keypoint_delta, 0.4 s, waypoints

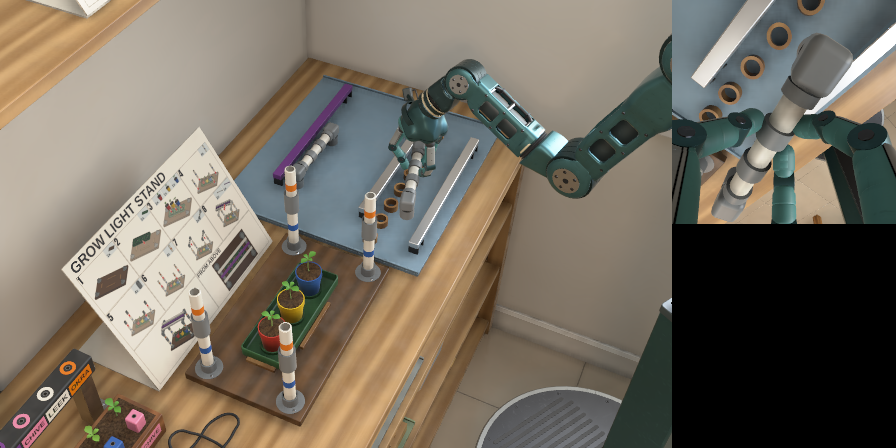R 169 1179 1336, -1 100 1, 97 1 -22, 25, tips 0 -27 153, 15 9 150, -15 9 150. Base. Camera 1327, 0 71 70, 100 0 0

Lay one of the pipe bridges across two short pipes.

R451422444515500476485500511t500512495i491495496m507495496 B500500500
